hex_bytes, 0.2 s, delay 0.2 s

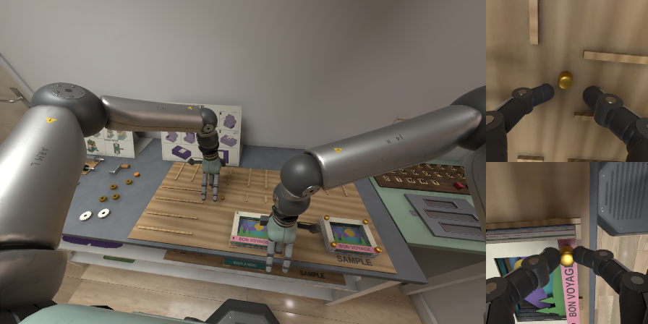R 103 526 202, 0 100 1, -11 1 -99, 9, tips 0 -14 143, 23 78 145, 0 12 145, -23 84 143. L -121 557 467, 1 100 -1, 11 1 99, 25, tips 0 24 144, 23 -100 131, 0 -19 146, -23 -101 130. Base. Camera 604, 0 69 73, 100 0 0

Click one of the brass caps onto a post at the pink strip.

7FF802828800800800FFF800800800800800800800800800800800800802804867800800800E1F8008148138007EE7F38007D58238007F77F0800800800
